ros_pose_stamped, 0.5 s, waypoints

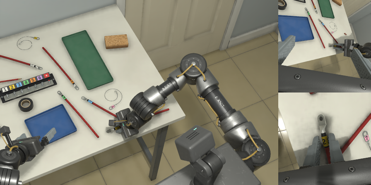R 527 4 820, 42 20 -89, 91 -11 40, 17. L 515 339 1102, 52 -66 -54, -50 -75 43, 110. Base. Camera -233 498 2458, 44 -34 -83, -54 -84 6
right_pose: {position: {x: 0.5266, y: 0.0043, z: 0.8202}, orientation: {x: 0.709, y: 0.665, z: 0.226, w: 0.072}}
right_gripper: {position: 0.0169}
left_pose: {position: {x: 0.5145, y: 0.3393, z: 1.1016}, orientation: {x: 0.864, y: -0.161, z: 0.358, w: 0.316}}
left_gripper: {position: 0.1100}
base: {forward: 0.0000, left: 0.0000, turn_left: 0.000}

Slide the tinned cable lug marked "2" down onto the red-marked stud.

right_pose: {position: {x: 0.5277, y: 0.0042, z: 0.8191}, orientation: {x: 0.709, y: 0.665, z: 0.225, w: 0.071}}
right_gripper: {position: 0.0000}
left_pose: {position: {x: 0.5146, y: 0.3391, z: 1.1018}, orientation: {x: 0.864, y: -0.161, z: 0.358, w: 0.316}}
